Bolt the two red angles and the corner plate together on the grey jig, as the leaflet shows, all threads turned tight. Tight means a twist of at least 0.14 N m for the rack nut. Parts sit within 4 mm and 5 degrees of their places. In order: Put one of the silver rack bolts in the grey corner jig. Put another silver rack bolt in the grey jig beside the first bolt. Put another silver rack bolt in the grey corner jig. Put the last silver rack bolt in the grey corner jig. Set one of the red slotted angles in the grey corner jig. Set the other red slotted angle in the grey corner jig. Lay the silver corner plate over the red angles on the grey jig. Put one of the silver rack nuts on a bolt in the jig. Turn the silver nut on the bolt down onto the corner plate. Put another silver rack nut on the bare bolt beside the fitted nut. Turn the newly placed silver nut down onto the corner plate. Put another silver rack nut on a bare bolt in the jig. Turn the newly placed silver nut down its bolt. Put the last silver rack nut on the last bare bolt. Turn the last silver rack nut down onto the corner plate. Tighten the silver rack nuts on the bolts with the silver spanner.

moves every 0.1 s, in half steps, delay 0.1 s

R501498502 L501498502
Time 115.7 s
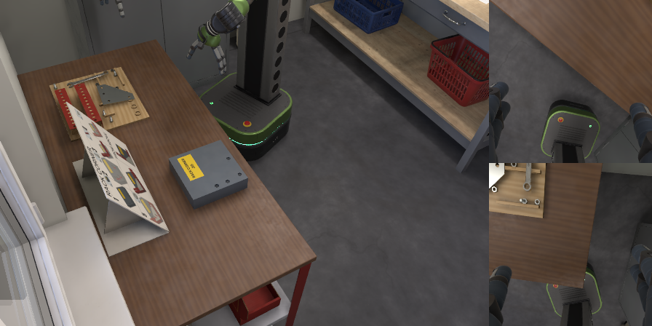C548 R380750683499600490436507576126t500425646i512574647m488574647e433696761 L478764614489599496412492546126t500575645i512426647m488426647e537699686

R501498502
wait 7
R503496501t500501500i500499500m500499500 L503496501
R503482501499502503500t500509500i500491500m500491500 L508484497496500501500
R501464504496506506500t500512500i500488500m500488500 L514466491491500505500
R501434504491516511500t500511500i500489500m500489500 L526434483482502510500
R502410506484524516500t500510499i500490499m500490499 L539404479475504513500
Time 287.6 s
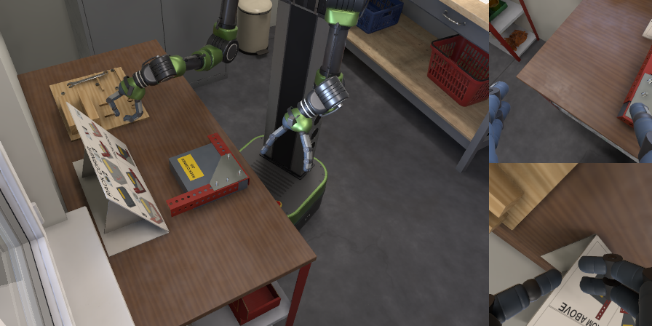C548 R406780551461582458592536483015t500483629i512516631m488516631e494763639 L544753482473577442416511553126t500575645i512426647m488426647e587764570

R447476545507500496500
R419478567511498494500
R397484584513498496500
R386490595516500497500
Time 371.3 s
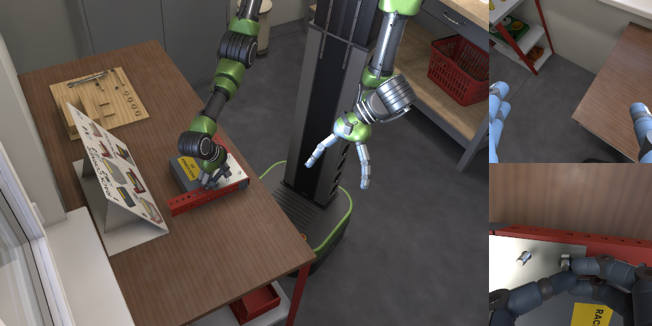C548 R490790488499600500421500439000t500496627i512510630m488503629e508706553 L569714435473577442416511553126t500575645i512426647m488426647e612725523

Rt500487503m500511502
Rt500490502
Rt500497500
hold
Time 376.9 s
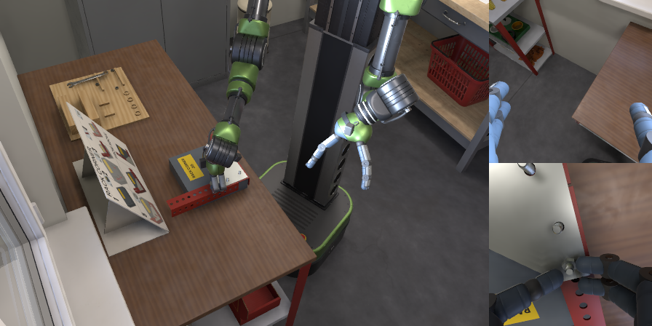C548 R491790485501600499540499408010t500486629i512512631m488513631e516705549 L570714435473577442416511553126t500575645i512426647m488426647e612725523

Rt500505500i500499499m500495500
R499500504500500500500t500505500m500495500
R499500504500510500500t500505500m500495500
R500500506500546500500t500501499i500495498m500499499
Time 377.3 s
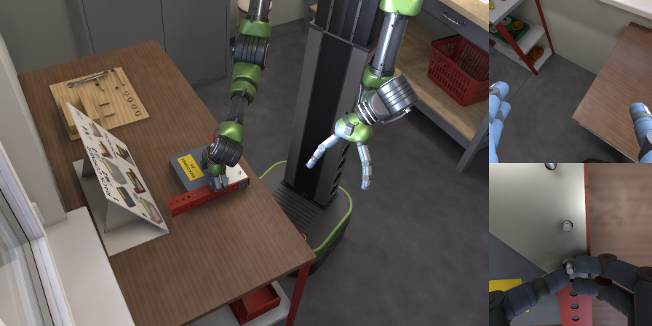C548 R491790485500600500550500413001t500491630i512512632m488507631e517706550 L569714435473577442416511553126t500575645i512426647m488426647e612725523

R500500506500588500500t500503497i500492497m500499498
R499500509500622500500t500506495i500490495m500497497
R499500511502638499500
R502498512502644499500i500490495
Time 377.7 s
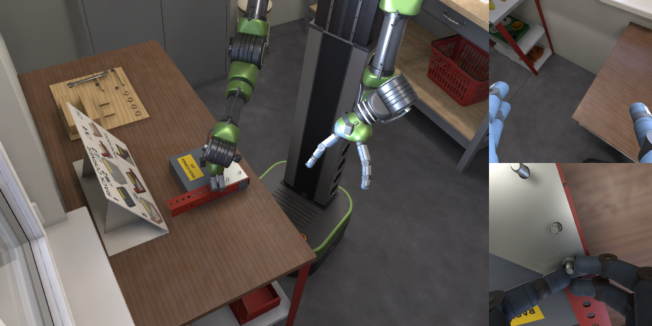C548 R491790486500600499527499404000t500491629i512512632m488505629e514703547 L569714435473577442416511553126t500575645i512426647m488426647e612725523

R504498511501646497500
R508498512501648497500
R509498510501640497500t500505497i500494498
R511496507501606497500t500501499i500498499
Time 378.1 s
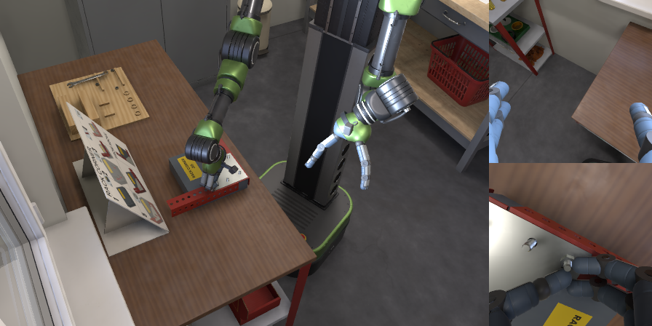C548 R490790487499600500446499416000t500492628i512510630m488503628e509703548 L569714435473577442416511553126t500575645i512426647m488426647e612725523

R509496503499566498500t500498500i500501500m500501500
Rt500496501i500503500m500502500
Rt500494501i500505500m500504500
Rt500493501i500506500m500505500
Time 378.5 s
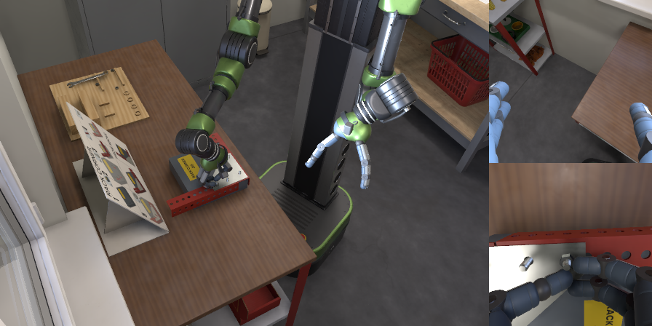C548 R490790488500600501414500449000t500493628i512511630m488504628e508707555 L569714435473577442416511553126t500575645i512426647m488426647e612725523

R504498499t500492501i500504500m500509501
Ri500501500m500508502
Rm500506502
R499498503500492500500
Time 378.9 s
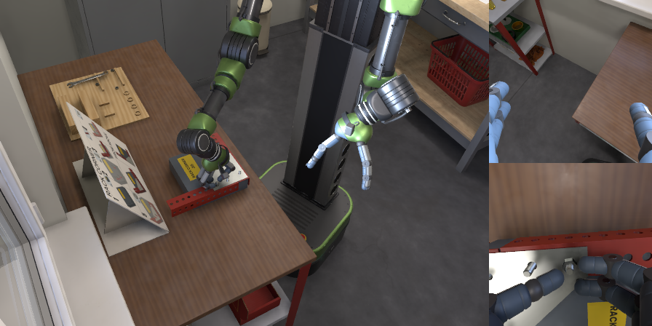C548 R492790487500600500413500450012t500484629i512516631m488512629e508708555 L570714435473577442416511553126t500575645i512426647m488426647e612725523

R496498501500458500500m500502501
R496498499500416500500
R497498497500382500500
R499498496500364500500
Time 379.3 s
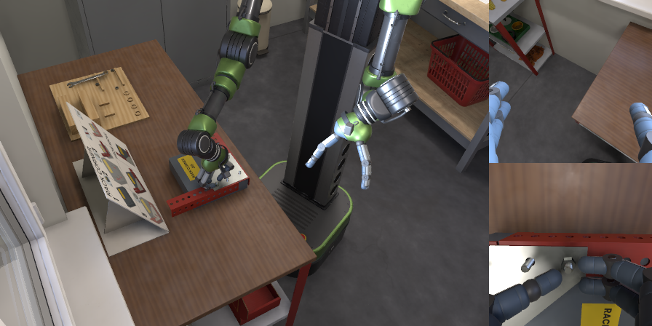C548 R491790487500600500422500437015t500483629i512516630m488515630e508706552 L569714435473577442416511553126t500575645i512426647m488426647e612725523

R501498496500358500500
R501496497500356500500
R501496497501354502500
R503496497503354501500
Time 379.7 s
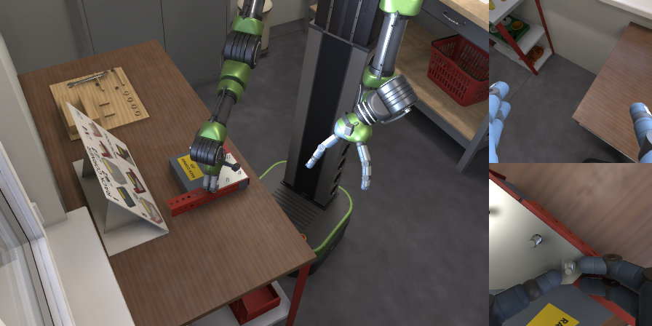C548 R490791486500600499473499404015t500483629i512516630m488515630e511702546 L569714435473577442416511553126t500575645i512426647m488426647e612725523

R504498499503354501500
R504498499503362501500t500504500i500496500m500496500
R503498501501398502500i500495500m500495500
R501496504501440502500t500504500i500495500
